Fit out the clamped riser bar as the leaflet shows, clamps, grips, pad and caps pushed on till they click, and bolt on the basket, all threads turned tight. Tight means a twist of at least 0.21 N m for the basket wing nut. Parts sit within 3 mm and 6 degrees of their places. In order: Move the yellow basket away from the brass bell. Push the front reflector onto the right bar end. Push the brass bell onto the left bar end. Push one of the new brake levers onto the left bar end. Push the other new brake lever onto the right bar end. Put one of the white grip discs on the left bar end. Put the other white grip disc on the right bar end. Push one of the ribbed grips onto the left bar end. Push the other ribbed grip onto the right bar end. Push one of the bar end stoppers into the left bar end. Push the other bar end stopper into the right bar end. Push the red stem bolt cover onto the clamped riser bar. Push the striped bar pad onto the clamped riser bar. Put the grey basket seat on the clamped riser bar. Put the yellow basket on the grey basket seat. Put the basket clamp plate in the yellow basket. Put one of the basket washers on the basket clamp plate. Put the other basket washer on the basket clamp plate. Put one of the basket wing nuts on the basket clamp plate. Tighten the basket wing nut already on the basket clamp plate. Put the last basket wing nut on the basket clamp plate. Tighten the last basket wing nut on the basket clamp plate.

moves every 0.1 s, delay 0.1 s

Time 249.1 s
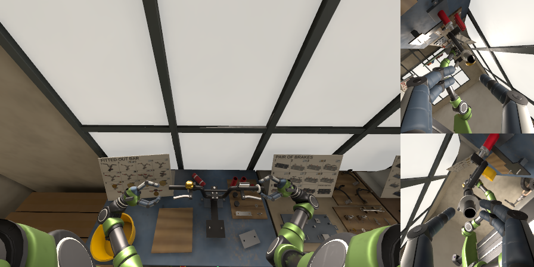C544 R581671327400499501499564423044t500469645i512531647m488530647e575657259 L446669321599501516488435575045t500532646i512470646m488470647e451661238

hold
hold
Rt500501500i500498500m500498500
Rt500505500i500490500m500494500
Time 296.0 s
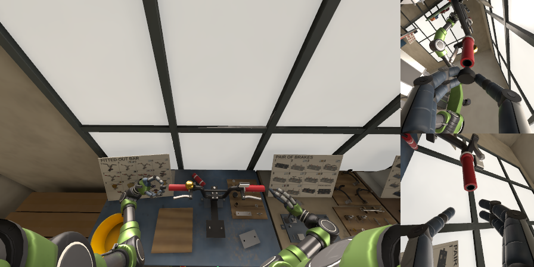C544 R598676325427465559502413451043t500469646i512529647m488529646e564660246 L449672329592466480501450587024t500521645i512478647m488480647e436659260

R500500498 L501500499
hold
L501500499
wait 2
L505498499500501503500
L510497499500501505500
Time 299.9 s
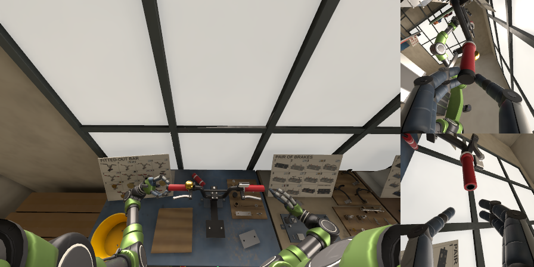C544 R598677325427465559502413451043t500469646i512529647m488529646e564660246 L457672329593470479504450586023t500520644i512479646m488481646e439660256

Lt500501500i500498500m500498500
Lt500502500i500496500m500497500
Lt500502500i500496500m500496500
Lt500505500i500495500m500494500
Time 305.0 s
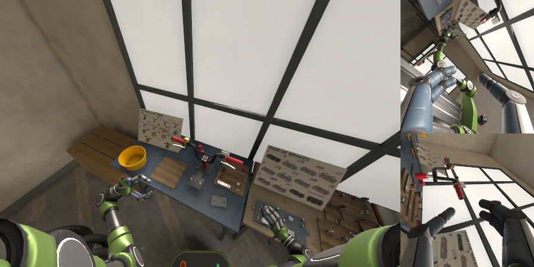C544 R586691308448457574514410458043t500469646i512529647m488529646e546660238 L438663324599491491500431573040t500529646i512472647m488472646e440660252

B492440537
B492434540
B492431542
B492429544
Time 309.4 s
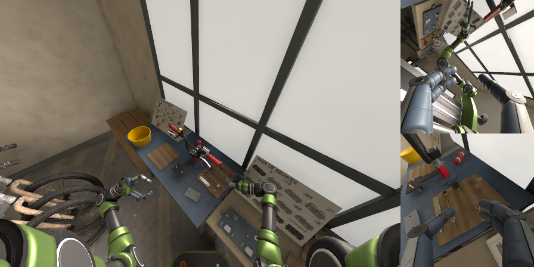C544 R550703358459560568591522536043t500469646i512529647m488529646e558661247 L437662324599491491501431573040t500529646i512472647m488472646e437660253

R475509540456517504500
R473510543456519501500
R469511547458519497500
R465511548461518493500
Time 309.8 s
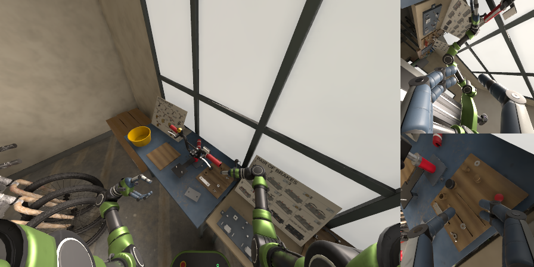C544 R543708370463584541593537507043t500469646i512529647m488529646e561658264 L437662324599491491501431573040t500529646i512472647m488472646e437660253

R462509546467515488500
R463506539474512486500
R472502526484507488500
hold
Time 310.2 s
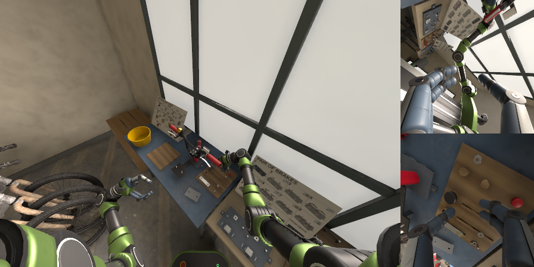C544 R532712383477597511594525479043t500469646i512529647m488529646e558649288 L437662323599491491501431573040t500529646i512472647m488472646e437660252

R493499504
hold
hold
hold
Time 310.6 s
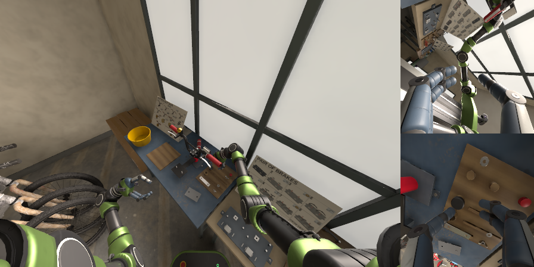C544 R529712386483598504595517474043t500469646i512529647m488529646e556645294 L437662323599491491501431573040t500529646i512472647m488472646e437660252

hold
hold
R501499500
hold
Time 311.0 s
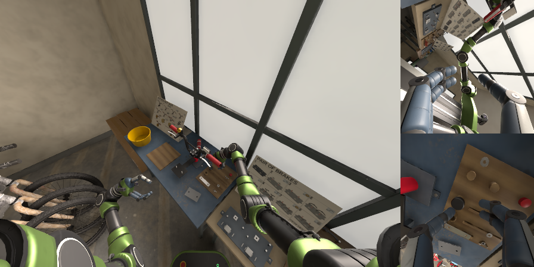C544 R528712387483598504595517474043t500469646i512529647m488529646e556645294 L437662323599491491501431573040t500529646i512472647m488472646e437660252

hold
hold
R501499499
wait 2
R488508501500501500500
R477517502
R473525503
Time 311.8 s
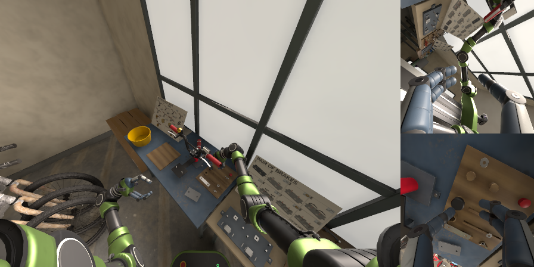C544 R528712387483598505595517474043t500469646i512529647m488529646e556645295 L437662323599491491501431573040t500529646i512472647m488472646e437660252

R479526502
R488520501
hold
hold
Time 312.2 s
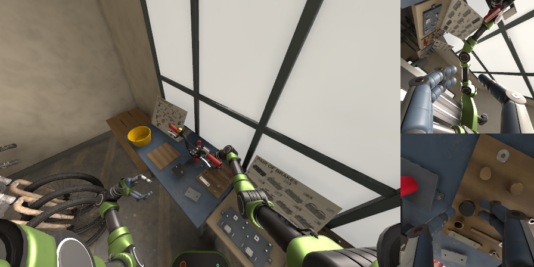C544 R521720388483599504595517473043t500469646i512529647m488529646e553642298 L437662323599491491501431573040t500529646i512472647m488472646e437660252

hold
hold
hold
Rt500505500i500496500m500496500
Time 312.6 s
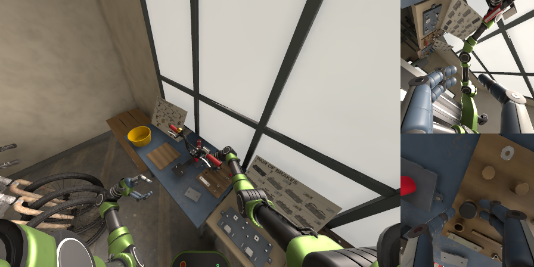C544 R521721388483598505595517473043t500469646i512529647m488529646e552642299 L437662323599491491501431573040t500529646i512472647m488472646e437660252

R501499499i500495500m500495500
Rt500505500i500495500
Rt500505500i500495500m500495500
Rt500505500i500495500m500495500
Rt500505500i500495500m500495500
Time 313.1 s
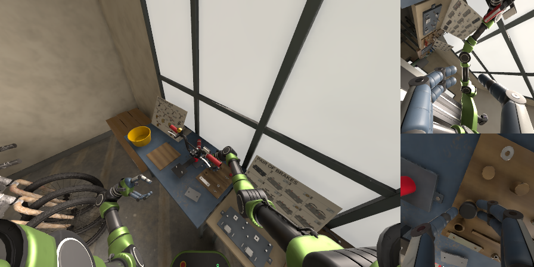C544 R521721388483598505595517473032t500475646i512524647m488524646e552642299 L437662323599491491501431573040t500529646i512472647m488472646e437660252

Rt500501500i500495500m500495500
Rt500504498i500497499m500498499
Rt500511496i500493497m500494498
Rt500517494i500489496m500490497
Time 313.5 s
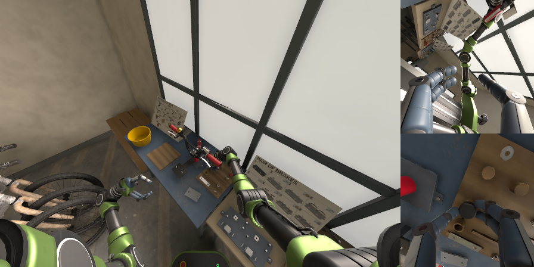C544 R521721388483598505595517473028t500476646i512521647m488521647e552642299 L437662323599491491501431573040t500529646i512472647m488472646e437660252

Rt500516494i500488496m500488496
Ri500487496
Rm500487496
Rt500514495
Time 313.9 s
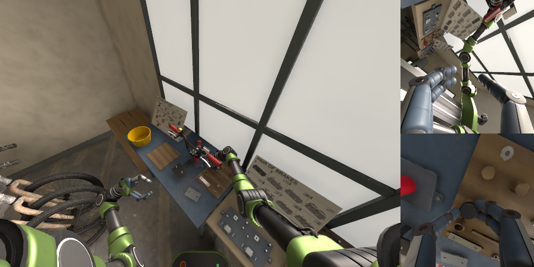C544 R521721388483598505595517473025t500480644i512521647m488521646e552642299 L437662323599491491501431573040t500529646i512472647m488472646e437660252

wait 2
R501485499500501501500
R504472498500503504500
R513462495501508513500
R523460490503514524500
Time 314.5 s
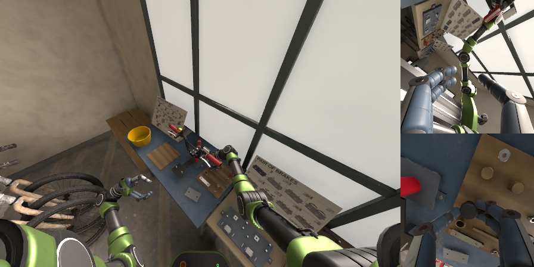C544 R521717388482598505594519472025t500480644i512521647m488521646e553643297 L437662323599491491501431573040t500529646i512472647m488472646e437660252

R530458483508515531500
R533454476514513535500
R533450468520510536500
R533448462525509536500
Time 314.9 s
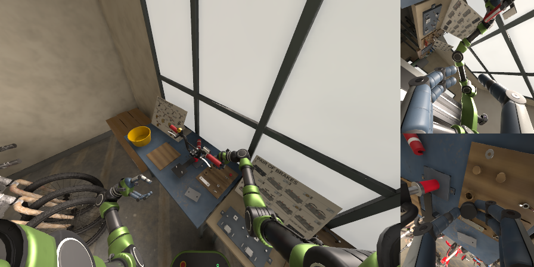C544 R529704384455588517579548462025t500480644i512521647m488521646e559651285 L437662323599491491501431573040t500529646i512472647m488472646e437660252

R532450458528509537500
R532453457529510538500
R531457458530510538500
R529461459532511537500
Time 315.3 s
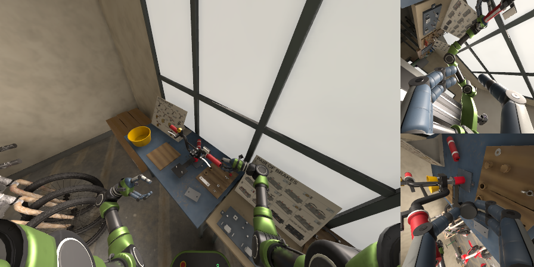C544 R537688373430557543551582475024t500480644i512521647m488521646e562658264 L437662324599491491501431573040t500529646i512472647m488472646e437660253

R521465459535510534500
R511469459538510530500
R494473464538509524500
R482478470536508519500
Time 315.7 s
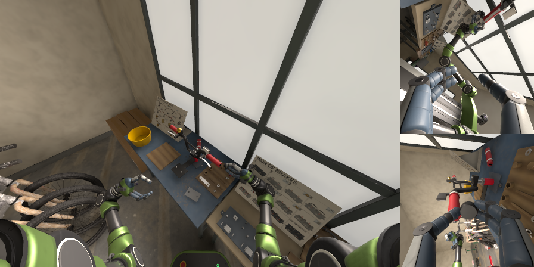C544 R543677361423512563519598504024t500480644i512521647m488521646e559660252 L437662324599491491501431573040t500529646i512472647m488472646e437660253

R481485480526506513500
hold
Rt500513496i500486495m500487495
hold
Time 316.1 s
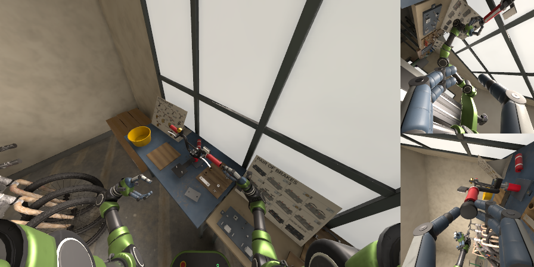C544 R538671355428484567507595529024t500480644i512521647m488521646e558661248 L437662324599491491501431573040t500529646i512472647m488472646e437660253

hold
hold
R497500500498501497500
R494501502495502495500
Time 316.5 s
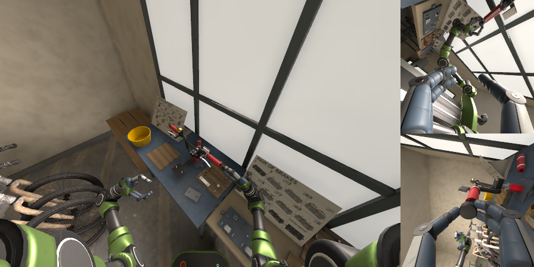C544 R538671355428483567506595530025t500479645i512521646m488521646e558661248 L437662324599491491501431573040t500529646i512472647m488472646e437660253

R492501503
R493500504
R494499504
R494499505
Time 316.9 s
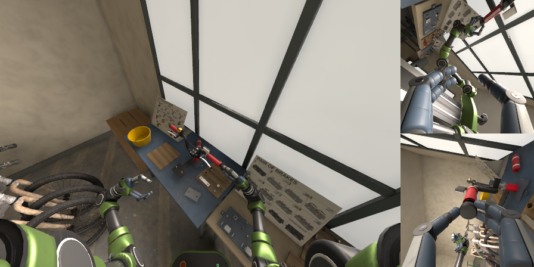C544 R536672356428489569511596526025t500479645i512521646m488521646e557661246 L437662324599491491501431573040t500529646i512472647m488472646e437660253

R494499505
R494499505
R496499504
hold
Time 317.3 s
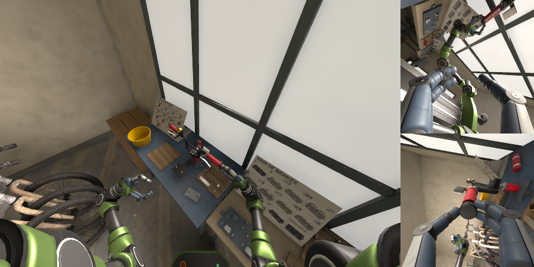C544 R534672358428489569511596526025t500479645i512521646m488521646e557661247 L437662324599491491501431573040t500529646i512472647m488472646e437660253

hold
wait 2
R497500502t500523490i500480492m500481492
R493500506t500532484i500473488m500473488
R490499509t500532483i500472488
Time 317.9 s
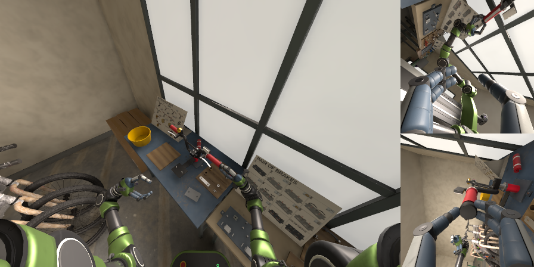C544 R533672359428489569511596526024t500479645i512521646m488521646e557661248 L437662324599491491501431573040t500529646i512472647m488472646e437660253

R489499510m500473488
Ri500472488
R491499508t500531484
Rt500532482i500473488m500474489
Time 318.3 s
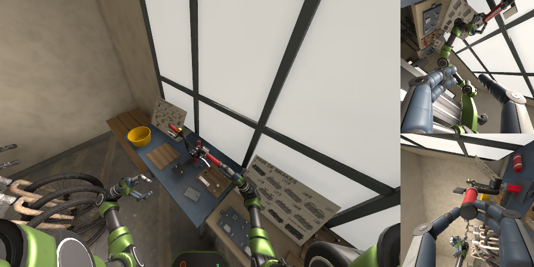C543 R531672361428489569510596526023t500481644i512520646m488520645e557661250 L437662324599491491501431572040t500529646i512472647m488472646e436660254

hold
hold
hold
R495499504
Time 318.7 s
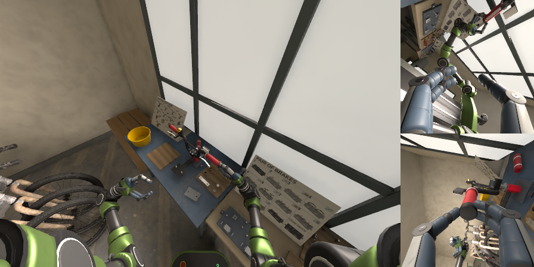C543 R531672361428489569511596526023t500480643i512520645m488520645e556661250 L436662324599491491501431572040t500529646i512472647m488472646e436660254

R498500501
R500500498
R503500496
hold
R502500496
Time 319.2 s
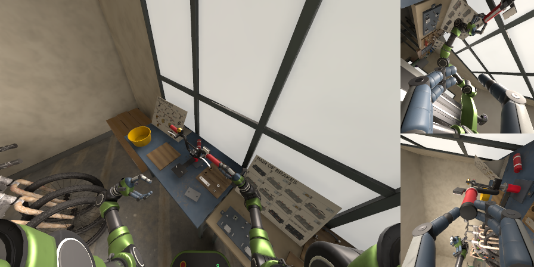C544 R532672360428490569511596526023t500480643i512520645m488520645e557661249 L437662324599491491501431573040t500529646i512472647m488472646e437660253

hold
hold
Rt500525489i500479493m500480493
Rt500509497i500493498m500493498
Rt500499500i500501500m500501500
